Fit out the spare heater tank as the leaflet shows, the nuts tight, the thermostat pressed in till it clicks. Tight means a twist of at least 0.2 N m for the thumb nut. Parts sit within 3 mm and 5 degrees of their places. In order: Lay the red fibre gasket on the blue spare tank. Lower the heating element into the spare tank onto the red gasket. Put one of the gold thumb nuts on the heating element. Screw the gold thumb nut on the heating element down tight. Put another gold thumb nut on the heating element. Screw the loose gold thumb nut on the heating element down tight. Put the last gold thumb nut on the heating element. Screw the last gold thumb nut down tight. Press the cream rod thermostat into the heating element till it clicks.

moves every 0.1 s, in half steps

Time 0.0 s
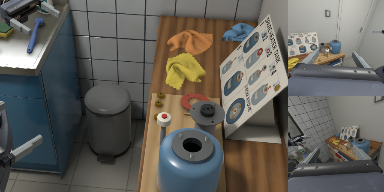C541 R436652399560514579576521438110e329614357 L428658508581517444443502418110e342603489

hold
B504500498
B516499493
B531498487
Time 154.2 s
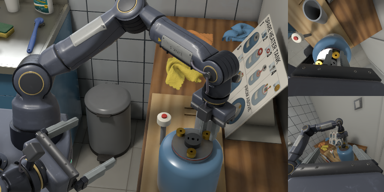C541 R476652386570514570567521429110e364614359 L546702438500600500561501421025e493640495

L499500497500616500500
L499500497500614500500
L499500497500612500500
L497500496498606499500e510522507
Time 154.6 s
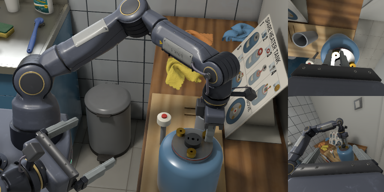C541 R476652386570514570567521429110e364614359 L547702438500600501482500402024e495643496

L498500499498570499500
L498500499500526500500
hold
hold
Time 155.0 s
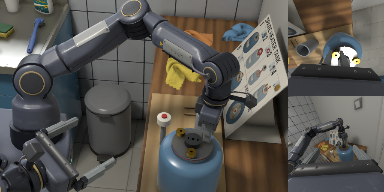C541 R476652386570514570567521429110e364614359 L546702437500600500462500407024e496645497

L497500501500504500510
L497500501500500500506
L499500502500458500500
L498500504500412500500
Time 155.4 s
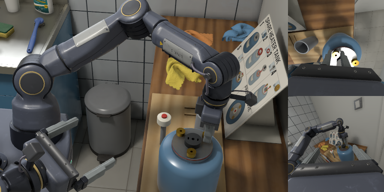C541 R476652386570514570567521429110e364614359 L547702438500600500481500402030e496645496

L498498504500390500500
L497496505500388500500
L496496504501384498500e492484498
L496498504500388500500
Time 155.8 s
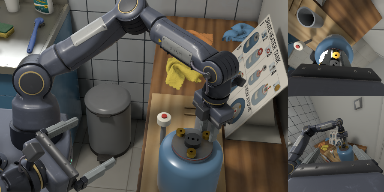C541 R476652386570514570567521429110e364614359 L546702438500600500560501420030e494641496

L496500503500388500500
L495498502500394500495
L495498502500428500500
L497498501500474500500
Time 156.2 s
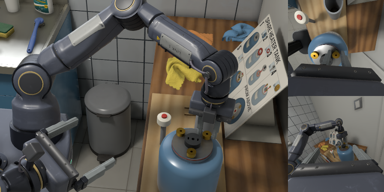C541 R476652386570514570567521429110e364614359 L546702439500600500595500470030e492637495

L500500500500538500500
L501500498500586500495
L501498498500610500500
L501498498500614500500
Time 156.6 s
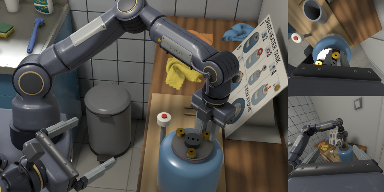C541 R476652386570514570567521429110e364614359 L546702438499600500561501421025e493640495

L499498497500614500505
L499498497500616500500e512526508
L499498497500616500500
L497498496498610499510
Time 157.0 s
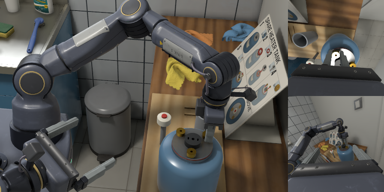C541 R476652386570514570567521429110e364614359 L546702438500600501482501402025e495644496

L497498496498572499505
L498498499500526500500
L499498502500462500500
L498500504500414500500
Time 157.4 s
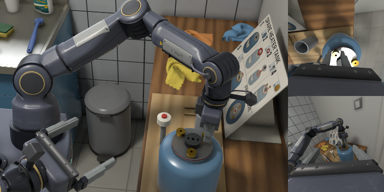C541 R476652386570514570567521429110e364614359 L547702438500600500481500402030e496645497

L497500505500390500500
L497498505500386500500
L496498503500386500500
L496498503500384500500e493486496
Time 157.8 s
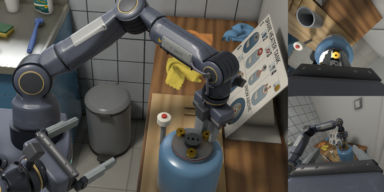C541 R476652386570514570567521429110e364614359 L546702438500600500559500419030e494640496

L496498504500386500500
L494498504500392500495
L495498502500430500500
L497498501500476500500
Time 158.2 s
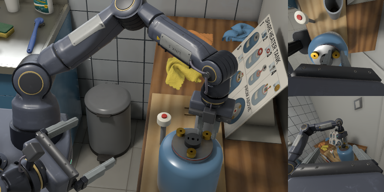C541 R476652386570514570567521429110e364614359 L546702439500600500595500470025e492637495

L500500500500536500500
L501500498500586500495
L501500498500610500500
L501500498500616500500
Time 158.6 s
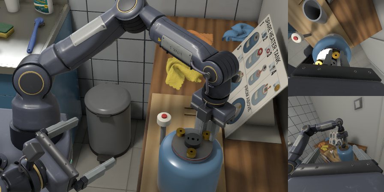C541 R476652386570514570567521429110e364614359 L546702438500600500561500420024e493639495

L499500497500616500500e513526506
L499500497500614500500
L499500497500616500500
L497500496500606500510
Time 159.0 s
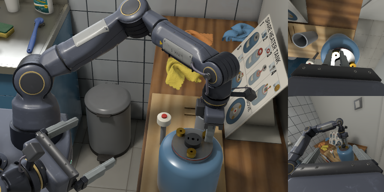C541 R476652386570514570567521429110e364614359 L546702438500600501481501402024e495644496

L497500496500572500506
L498498499500524500500
L499498502498464499500
L498498504498412499500
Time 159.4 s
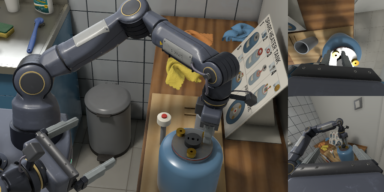C541 R476652386570514570567521429110e364614359 L547702438500600500480500402031e495645497

L497500505500388500500e495488497
L498498504500386500500
L496498503500388500500
L496498504500388500500
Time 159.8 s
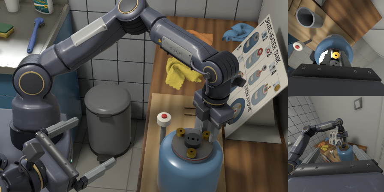C541 R476652386570514570567521429110e364614359 L546702438500600500559500419030e494641496

L494498504500386500500
L494498504500390500495
L496498503500430500500
L499498502500476500500
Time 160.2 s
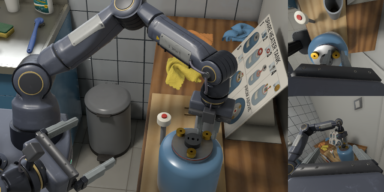C541 R476652386570514570567521429110e364614359 L546702439500600500595500470030e492637495

L500498500500536500500
L501500498500586500500e513522506
L501500498500610500495
L501500498500614500500
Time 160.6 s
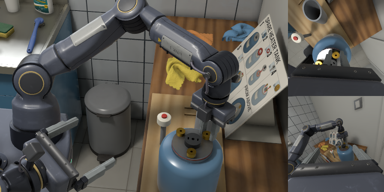C541 R476652386570514570567521429110e364614359 L546702438500600500561500421025e493640496

L499500497500616500500
L499500497500614500500
L497500496500616500500
L497500496500608500510
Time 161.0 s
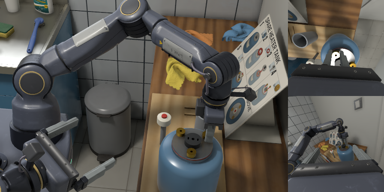C541 R476652386570514570567521429110e364614359 L547702438500600500482500402025e495644496

L496500498500570500505e507518504
L498498499500526500500
L499498502500462500500
L498500504500414500500
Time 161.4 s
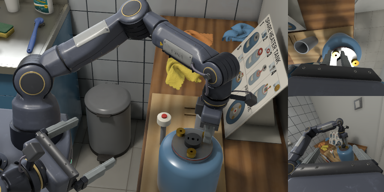C541 R476652386570514570567521429110e364614359 L547702438500600500480500402030e496645497

L497498505500390500500
L496498504500386500500
L496498503500384500500
L496498503500384500500
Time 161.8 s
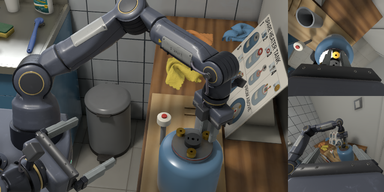C541 R476652386570514570567521429110e364614359 L546703438499600500560501420030e494641496

L496498504501384498500e490484497
L494498504500394500495
L496500503500426500500
L498498499500476500500
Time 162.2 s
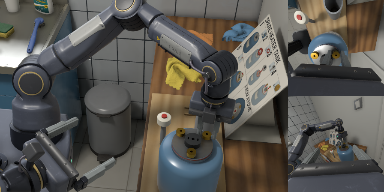C541 R476652386570514570567521429110e364614359 L546702439500600500595500470028e492638495

L500498500500538500500
L501498498500586500495
L501498498500608500500
L501498498500616500500
